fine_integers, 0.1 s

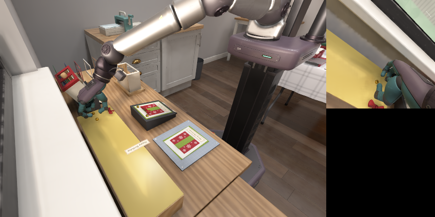R 755 -196 91, 0 0 -100, 100 -1 0, 11, tips 17 29 107, 18 66 108, 6 43 74, -10 40 66, -22 39 60. Base. Camera 855 337 486, -49 -63 -60, -79 62 0
75509,-19627,9087,-22309,-22059,-4,1102,1701,2854,10673,1755,6563,10751,650,4350,7446,-961,4002,6587,-2152,3897,5965,0,0,0

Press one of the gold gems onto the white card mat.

75765,-19834,8857,-22354,-22059,-33,1100,1705,2846,10674,1685,6530,10756,648,4351,7457,-964,4005,6536,-2124,3896,5910,-3,11,0
